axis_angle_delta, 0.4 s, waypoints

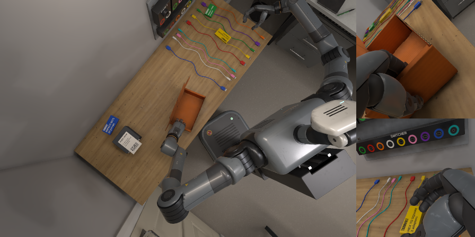R 589 -304 971, -21 76 -62, 96 27 0, 45, tips 16 16 123, 26 78 124, 6 78 124, -15 78 121. L 310 340 852, 12 1 -99, -48 88 -4, 6, tips 16 -46 122, 26 -70 124, 6 -68 124, -14 -66 121. Base. Camera 280 366 2068, 7 -4 -100, -53 -84 0

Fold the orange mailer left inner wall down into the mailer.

right position: 0.3 0.6 -0.1; rotation: 0.00 0.02 1.00 0.6; gripper: 4.6; thumb: 0.0 -0.1 0.0; index: 0.0 0.0 0.0; middle: 0.0 0.0 0.0; ring: 0.0 0.0 0.0
left position: 1.8 -1.6 -0.1; rotation: 0.01 0.00 -1.00 2.9; gripper: 0.0; thumb: 0.1 -0.4 -0.1; index: 0.0 0.3 -0.1; middle: 0.0 0.1 -0.1; ring: 0.0 0.2 -0.1
base: 0.0 0.0 3.3
